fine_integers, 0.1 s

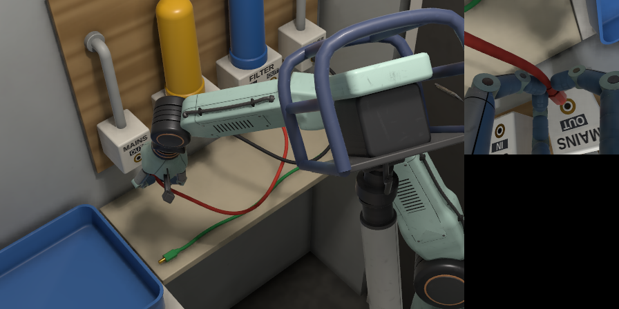R 492 289 187, 39 -1 -92, 80 50 34, 4, tips 0 -3 131, 14 11 132, -8 3 131. Camera -422 738 1276, 57 -40 -72, -62 -78 -6
49249,28860,18712,13922,24041,2767,399,0,-288,13131,1422,1121,13204,-849,298,13059

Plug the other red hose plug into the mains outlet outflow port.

49865,28846,19004,13820,24316,2785,0,0,831,12274,-376,-185,11866,550,-313,11922
